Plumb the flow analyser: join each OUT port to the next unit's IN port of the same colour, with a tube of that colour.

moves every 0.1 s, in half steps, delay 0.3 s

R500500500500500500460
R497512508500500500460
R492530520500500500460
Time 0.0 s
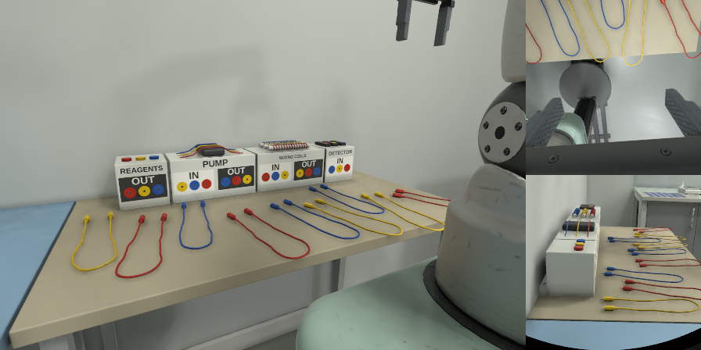C514 R585469412500600500590500543110e565411323

R486552534503498501460
R482570545509498504468
R482580552513498507500
R480582553514496506500
R478582554514496506500
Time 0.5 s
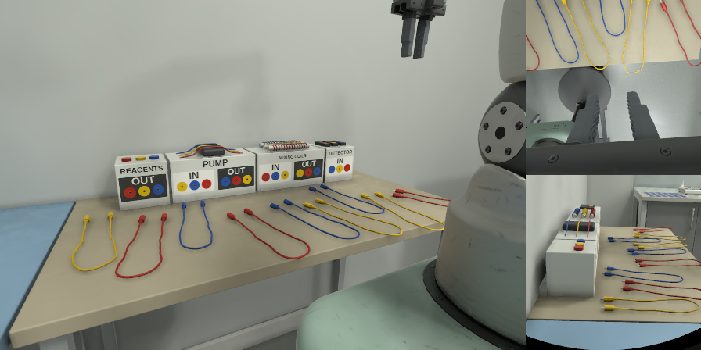C514 R582479419499600503590500543026e565412329

R480580553514496506500
R483580554513496507500
R480580553513498507500
R480580553514498506500
R480580553514496506500
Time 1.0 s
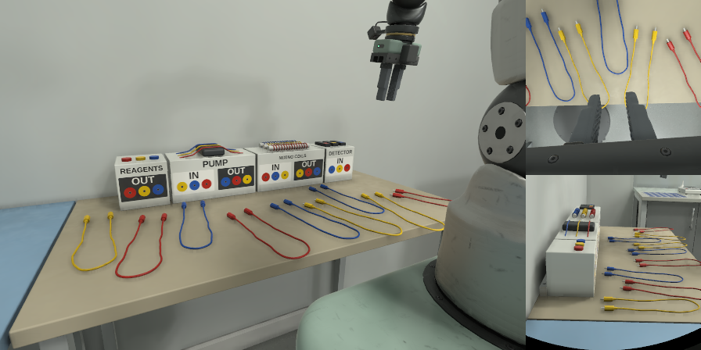C514 R576502434492599515588500547026e565415341

R480580553513496507500
R480580553513496507500
R480578553515496508500
R480578553515496508500
R481578555513498507500
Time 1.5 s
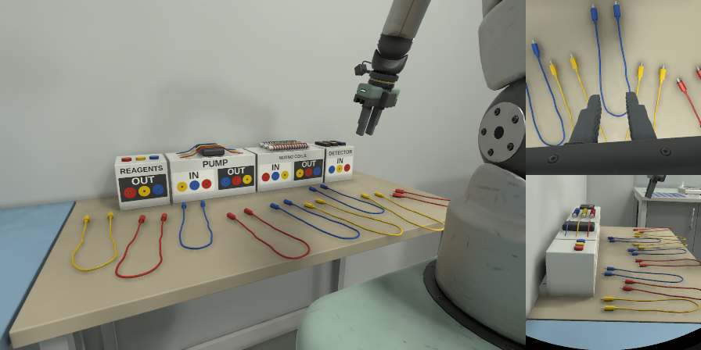C514 R571523447486596525587500549026e567421353

R478576558513498507500
R475572562513496507500
R476568566513496509500
R477552561513498507500
R484532548509498504500
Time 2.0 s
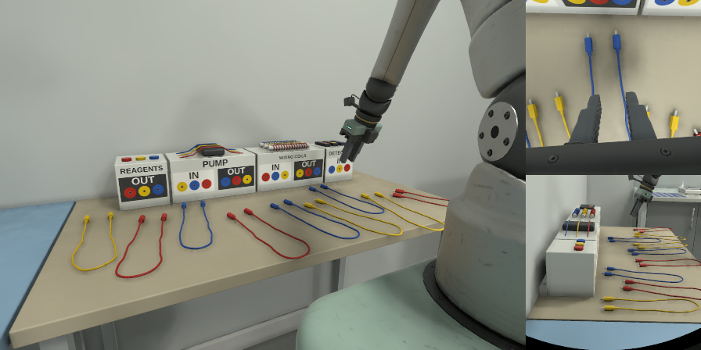C514 R564547464477590536585500553026e574436373

R488514529506498504500
R495504512
hold
hold
R499504503
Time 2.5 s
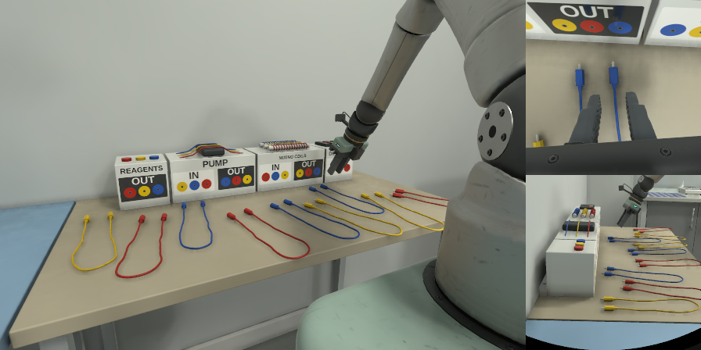C514 R560555475473587542584500554026e578446381

R493522513
R487544522500502500500
R483558529
R481560530499502498500
R487546522
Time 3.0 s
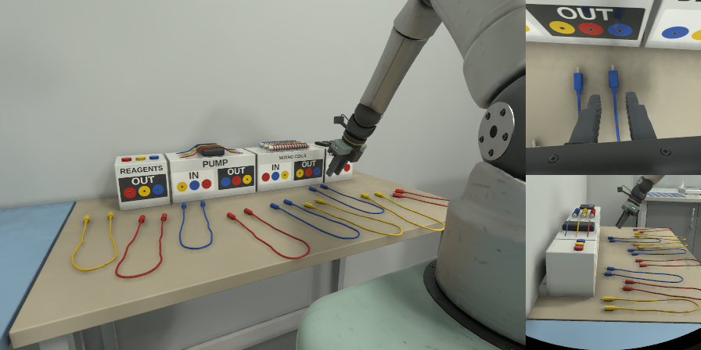C514 R559560478473587542585500553026e577450384

R491526513
R498508505
hold
hold
hold
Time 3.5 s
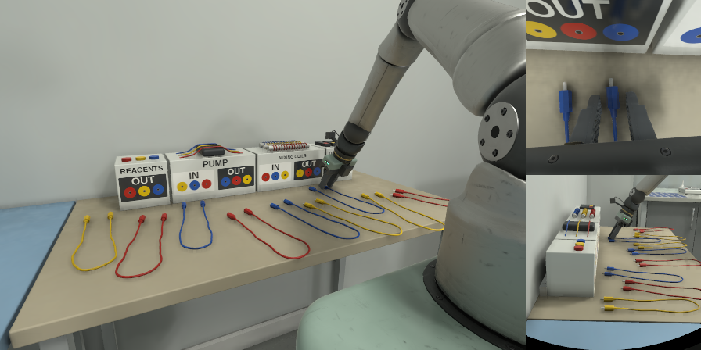C514 R556570483474587542585500553026e575459390

R500500500501500502474
hold
hold
hold
R503496501
R508478503500504500500
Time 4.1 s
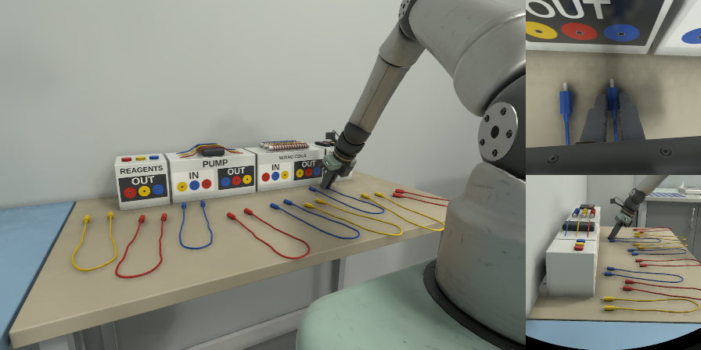C514 R556570483473586543585500553012e575459390

R517458507500506500500
R541452515499512498500
R561458523500516500500
R558476522500514500500
R544492516500510500500
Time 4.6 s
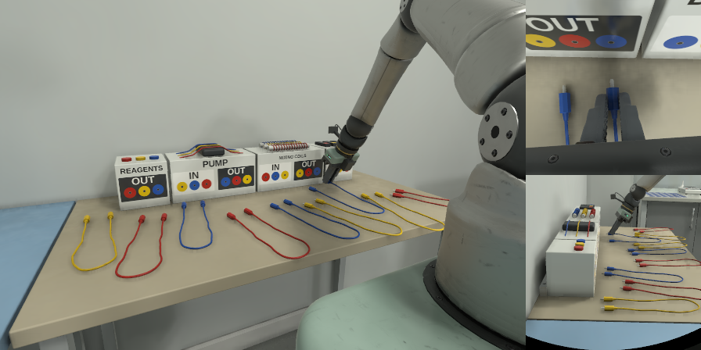C514 R561563485476587544588500548012e574455388

R522500509
hold
hold
hold
R497498524
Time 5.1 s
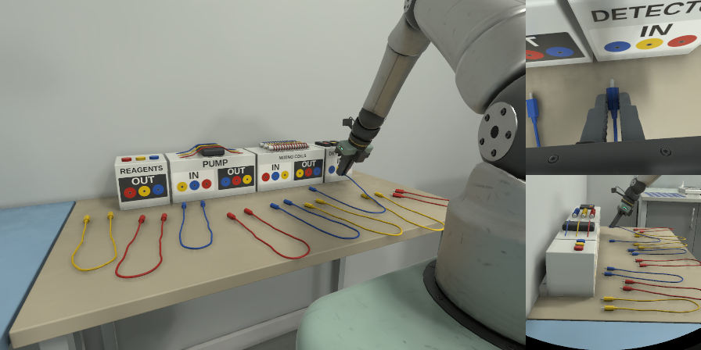C514 R570559488479587546591500541012e576456388

R495498547
R492500542
R491500527
R492498520
R492500515
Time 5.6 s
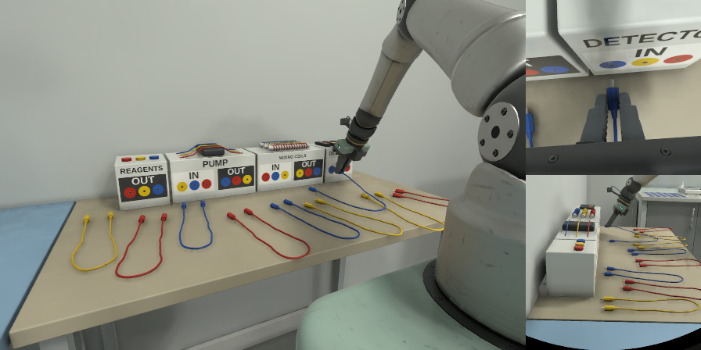C514 R569559495479587545591500541012e575460391

R491498513
R490498516503500501500
R490498516
R489498519
R489498517505502502500
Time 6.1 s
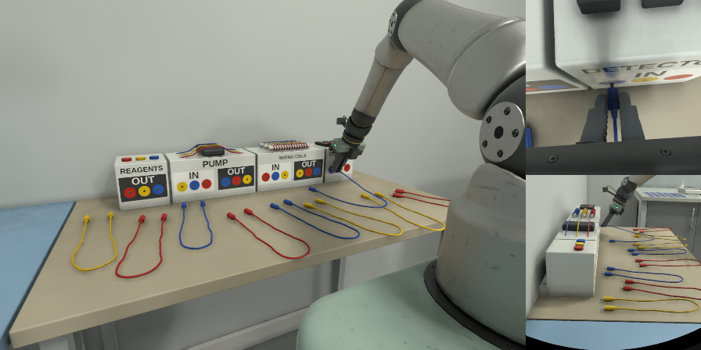C514 R568559498480587545591500541012e572464394

R489498517
hold
hold
R486496521
R482496527508500503500
R480496531
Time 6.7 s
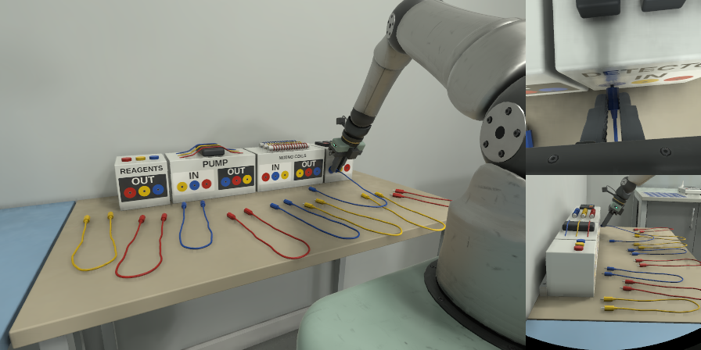C514 R568559499480587545591500540012e571465394

R480494531509498504500
hold
hold
R487496518508500503500
R494498510505500502500
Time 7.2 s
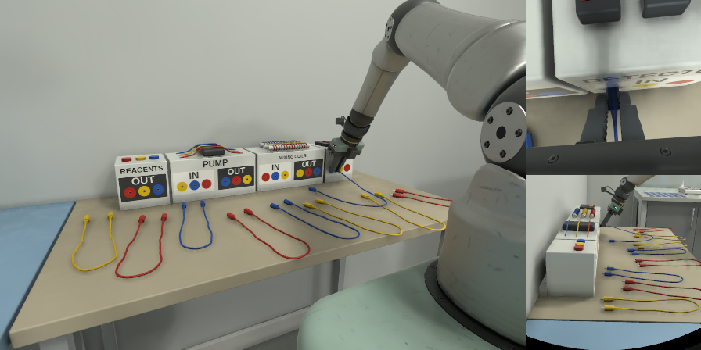C514 R568559500480587544591501541012e571466394

R497498504504500500500
R500500500503500501500
hold
R499500498500500500500
hold
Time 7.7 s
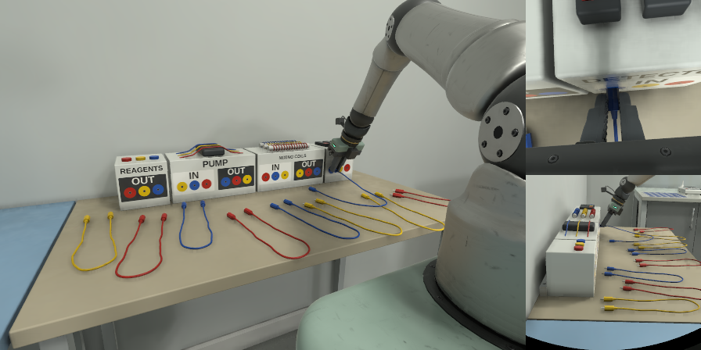C514 R568559500480587545591500541012e571465394

hold
R499500498500500500514
hold
hold
hold
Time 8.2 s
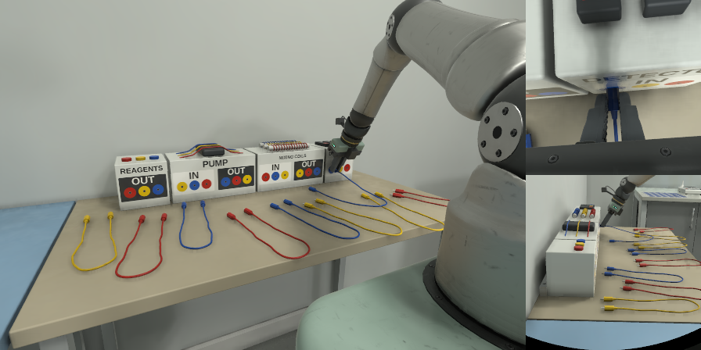C514 R568559500480587545591500541017e572465394

R504488495
R508470485
R498460465500496500500
R480462443500492500500
R462474430500492500500
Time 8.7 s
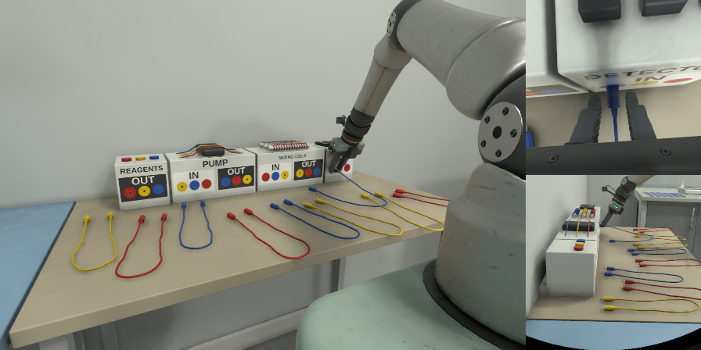C514 R568556498480587545591500541026e572462392

R446490424498490501500
R441504424498490501500e489452465
R443512424500490500500e491460469
R448516434500490500500
R467518454500492500500
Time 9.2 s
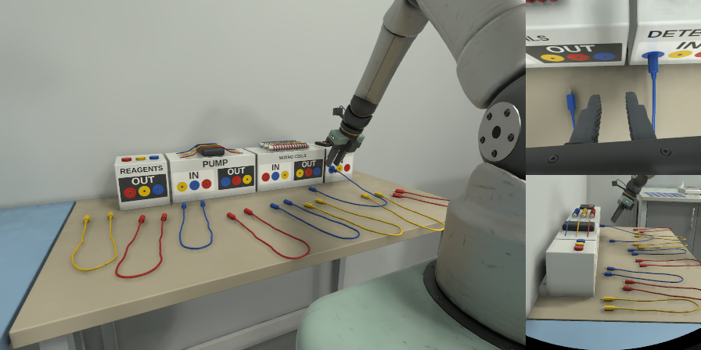C514 R557551479476587544588500548026e571445382

R484516472
R492508488
hold
hold
hold
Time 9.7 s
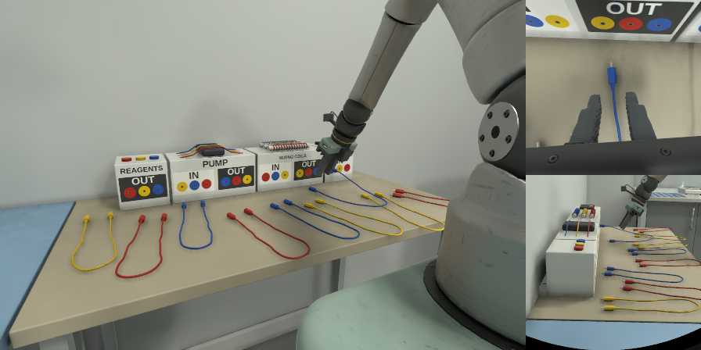C514 R549555468474587543585500553026e572441378

R493522513
R486546525
R481562532
R482560531
R487544522
R493526513
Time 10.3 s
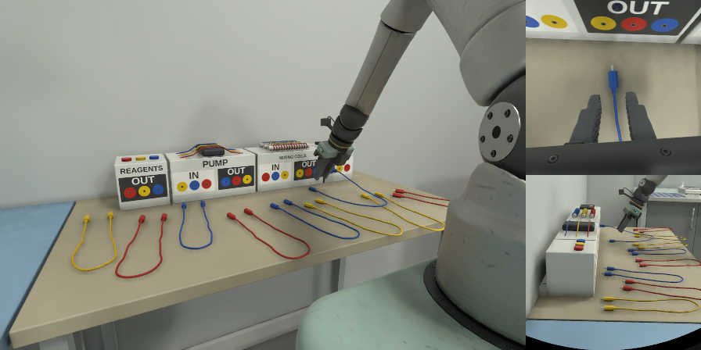C514 R547562471474587542585500553026e571448384

R496510505
R499502503
hold
hold
R499500498498500501474
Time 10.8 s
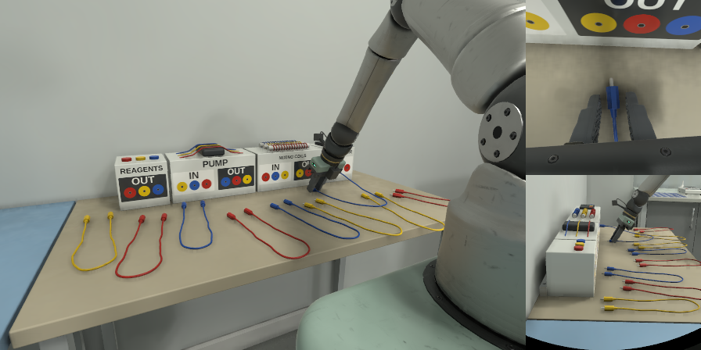C514 R544570476474587542585500553026e570455388

R499500498
hold
hold
R503496501
R505480502500504500500
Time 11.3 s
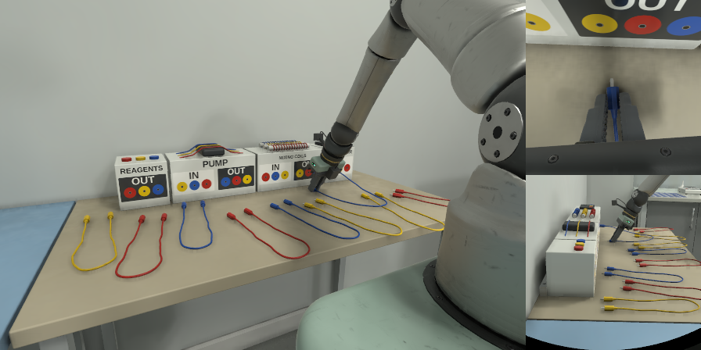C514 R544570476473587542585501553012e570455389

R512460505500506500500
R530452514500512500500
R545456522500516500500
R545472522500514500500
R536490518502510499500
R519500511
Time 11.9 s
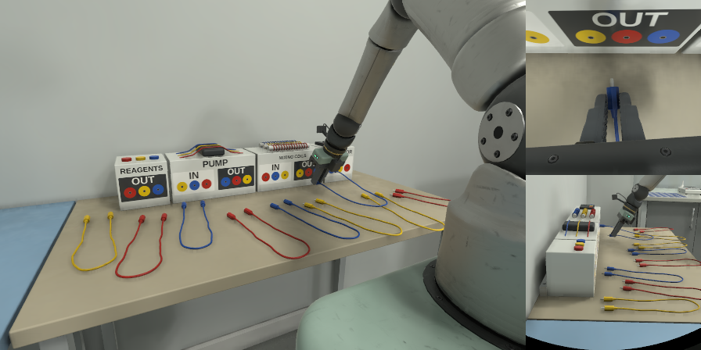C514 R549562478476587544589501546012e568449385

R506500504500502500500
hold
hold
R497502524
R495500547
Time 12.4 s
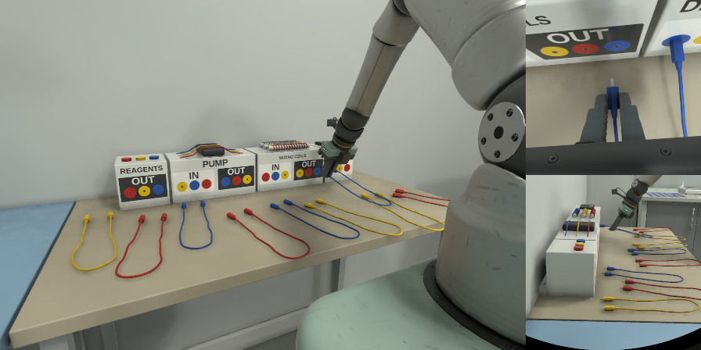C514 R555559481479587545591500541012e569450385

R492502542
R491500527
R492498520
R493500517
R490498516503500501500
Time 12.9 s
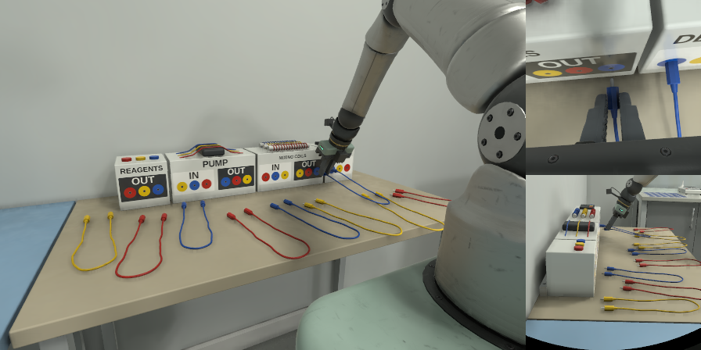C514 R554559489479587545591501541012e565456389

R488496520
R485496523505500502500
R483496529
R482494531508500503500
R481494530
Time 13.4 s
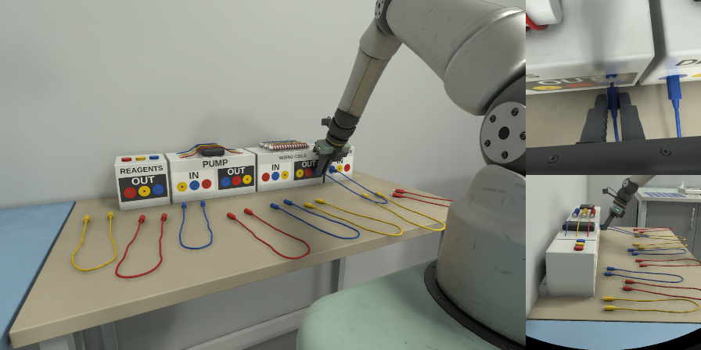C514 R553559492480587544591501541012e563458391

hold
hold
R489496517508500503500
R493498508505500502500
R497498504503500501500
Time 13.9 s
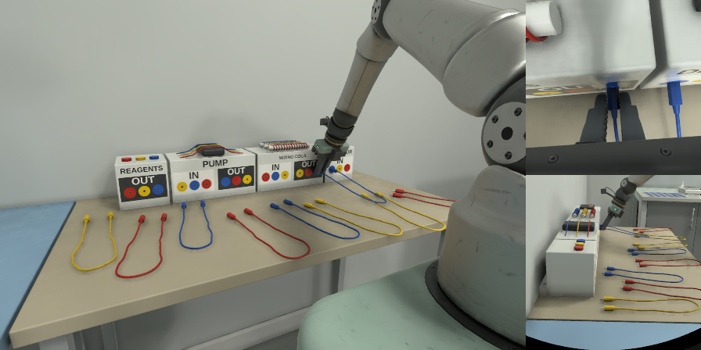C514 R553559493480588544591501541012e562459391

R499500498
R499500498
hold
hold
R499500498500498500513
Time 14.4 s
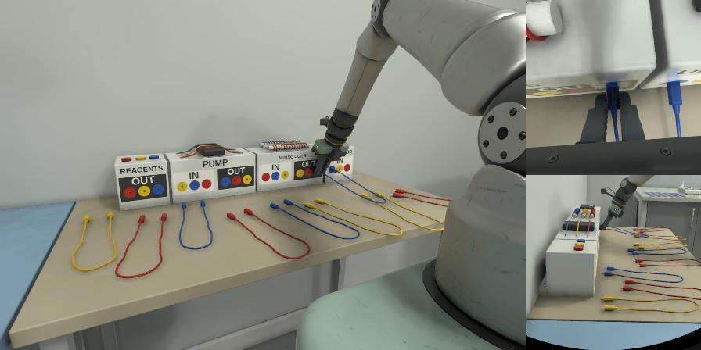C514 R553559493480587545591500541012e563458391

hold
hold
hold
R504490494
R508470485
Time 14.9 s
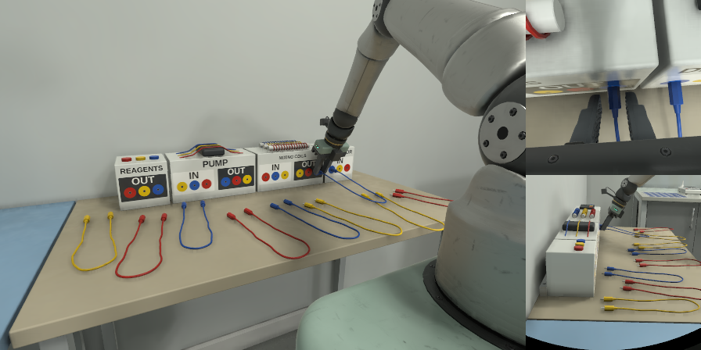C514 R552560492480587545591500541025e563458391

R523458470500502500500
R545462452500504500500e521446462
R562474441500504500500e534448460
R569486438500504500500
R572496439500504500500
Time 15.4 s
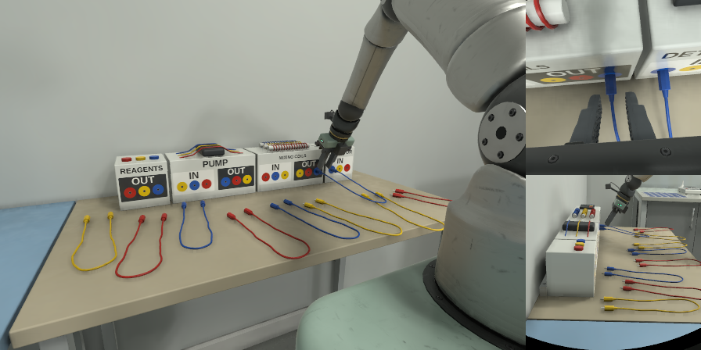C514 R558552486480587545592500540025e566449385

R575502439498504501500
R576504439498504501500
R576506439500504500500
R575508439500504500500
R573514440500504500500
